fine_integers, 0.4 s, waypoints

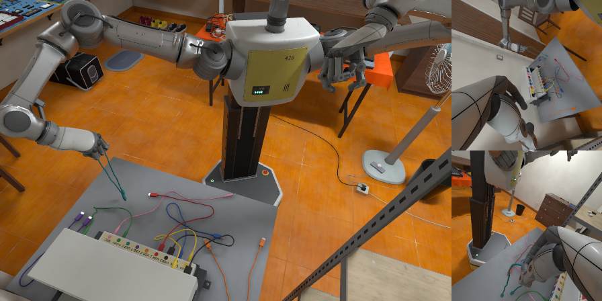R 306 -630 307, -24 5 -97, 17 98 1, 0, tips 19 46 124, 19 57 125, 7 49 68, -11 47 60. L 443 32 566, 51 1 -86, 13 99 8, 16, tips 16 -28 122, 17 -73 124, 7 -47 80, -11 -43 71. Base. Camera 879 -369 923, -63 17 -76, 21 98 4
30631,-63026,30668,-2513,-28843,-389,0,1875,4583,12358,1935,5749,12472,741,4903,6771,-1090,4656,6010,44256,3163,56592,2006,26043,647,1610,1596,-2767,12174,1750,-7336,12399,715,-4657,7989,-1059,-4344,7114,0,0,0

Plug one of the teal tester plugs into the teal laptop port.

30627,-63072,30664,-2398,-28905,-351,0,2087,6346,11437,2244,4164,11462,740,4897,6754,-1092,4653,6017,44229,3202,56603,2006,26045,644,1671,1629,-2729,12180,1751,-7335,12395,716,-4696,7913,-1060,-4337,7114,15,-4,6
